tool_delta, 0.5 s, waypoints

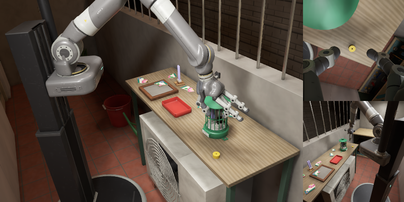R 214 691 1051, 22 97 -1, 77 -18 -61, 56, tips 0 -41 175, 30 125 157, 0 39 178, -30 124 157. Base. Camera 883, -5 50 87, 100 10 0

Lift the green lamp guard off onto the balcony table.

R587470440489517587501t500500500i500500500m500500500r500500500 B500500500
